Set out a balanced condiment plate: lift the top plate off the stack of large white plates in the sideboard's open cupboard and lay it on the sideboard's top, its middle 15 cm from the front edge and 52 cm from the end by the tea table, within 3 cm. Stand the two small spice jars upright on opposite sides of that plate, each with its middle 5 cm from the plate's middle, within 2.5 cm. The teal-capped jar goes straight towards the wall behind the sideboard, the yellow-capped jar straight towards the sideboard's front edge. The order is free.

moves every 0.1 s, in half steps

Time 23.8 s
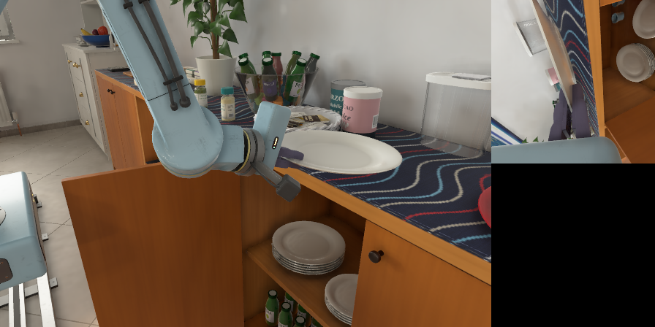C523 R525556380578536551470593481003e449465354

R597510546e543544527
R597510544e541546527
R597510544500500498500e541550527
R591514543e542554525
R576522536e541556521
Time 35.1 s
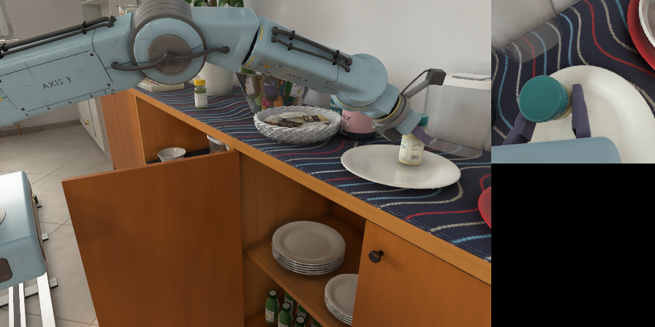C523 R590559408579559518522500402042e474508376

hold
R500504500
hold
R500504500500500500530
hold
hold
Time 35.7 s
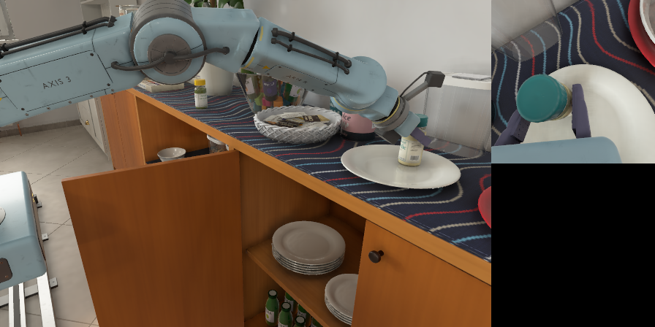C523 R590559408579559518522500402055e474508376

hold
hold
hold
R498498498
R488486489
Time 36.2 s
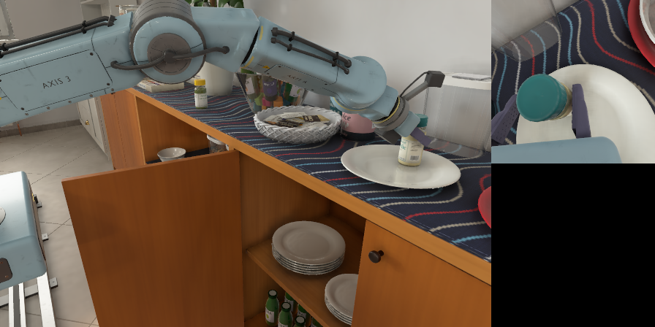C523 R590559408579559518522500402072e474508376

R474472478
R452450476
R435436480
R420432494500498500500
R416446513500494502500
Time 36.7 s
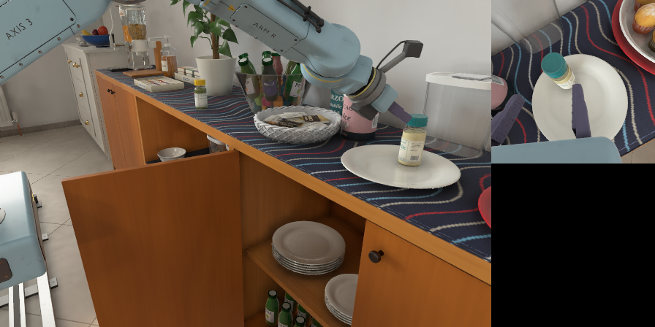C523 R573544404579558519523500403072e464483375

R413466543500488502500
R414484568500484500500
R416496581500484500500
R418496581500484500500e450460553
R418496579500484500500
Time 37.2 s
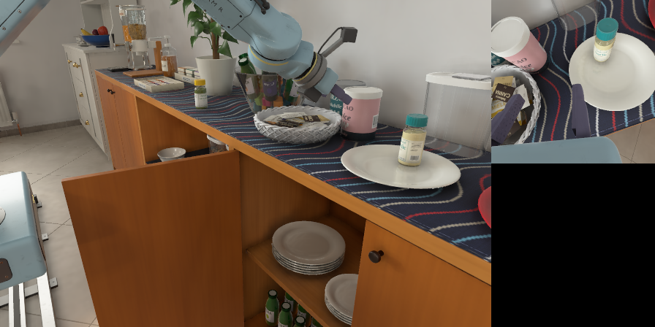C523 R550540422576558530537500407072e448466387

R418498579500484500500
R418496581500482500500
R420498582500482500500
R422498580500484500500
R421500584500482500500
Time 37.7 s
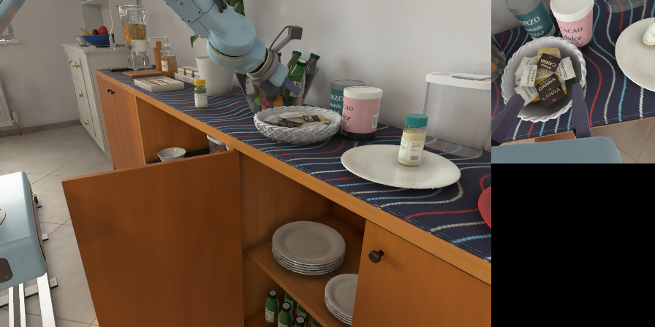C523 R528540445570558542551500414072e435459399

R426500583500482500500e463488531
R427502585502484500500e467492532
R429502587502484500500e466494534
R430502590500482500500e468498538
R432504590500482500500e470502537
